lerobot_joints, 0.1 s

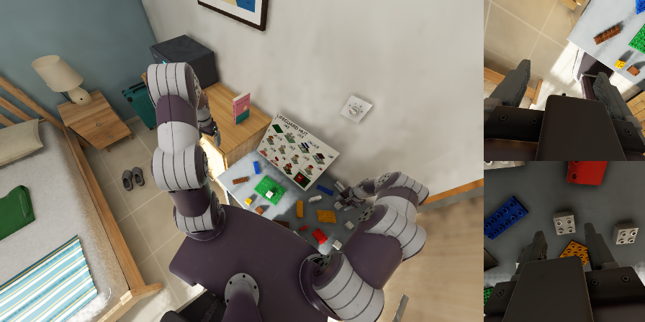R joints 21 74 17 62 1 28 7, 494 -349 56, -1 1 -100, -47 -88 -1, 57. L joints 32 17 29 93 0 40 -32, 390 393 325, 0 0 -100, 0 -100 0, 94. Torso joints 816. Base. Camera 6 29 937, 48 23 -85, 43 -90 0
{"right_j1.pos": 20.5, "right_j2.pos": 73.9, "right_j3.pos": 16.8, "right_j4.pos": 62.2, "right_j5.pos": 1.1, "right_j6.pos": 27.9, "right_j7.pos": 6.8, "right_grip.pos": 60, "left_j1.pos": 32.1, "left_j2.pos": 17.3, "left_j3.pos": 29.2, "left_j4.pos": 93.5, "left_j5.pos": 0.1, "left_j6.pos": 40.0, "left_j7.pos": -32.1, "left_grip.pos": 100, "t1.pos": 815.6, "forward.pos": 0.0, "left.pos": 0.0, "turn_left.pos": 0.0}

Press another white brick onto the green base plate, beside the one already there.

{"right_j1.pos": 20.6, "right_j2.pos": 73.8, "right_j3.pos": 16.9, "right_j4.pos": 62.3, "right_j5.pos": 0.5, "right_j6.pos": 27.5, "right_j7.pos": 7.7, "right_grip.pos": 60, "left_j1.pos": 32.0, "left_j2.pos": 17.3, "left_j3.pos": 29.2, "left_j4.pos": 93.5, "left_j5.pos": 0.1, "left_j6.pos": 40.0, "left_j7.pos": -32.1, "left_grip.pos": 100, "t1.pos": 815.6, "forward.pos": 0.0, "left.pos": 0.0, "turn_left.pos": 0.0}
